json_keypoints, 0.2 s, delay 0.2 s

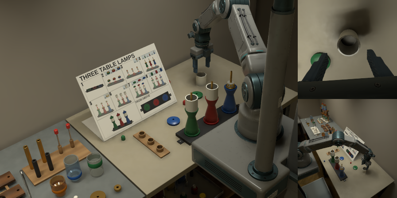R 631 -287 881, 0 1 -100, -1 -100 -1, 71. Base. Camera -582 909 1899, 67 -47 -57, -62 -78 -7
{"arm": {"points": [631.0, -288.8, 1000.5, 631.6, -241.8, 881.1, 630.2, -332.9, 880.0]}, "base": [0.0, 0.0, 0.000]}

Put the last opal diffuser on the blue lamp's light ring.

{"arm": {"points": [636.3, -292.5, 984.2, 637.6, -246.0, 864.6, 636.3, -337.1, 863.9]}, "base": [0.2, 0.0, 0.000]}
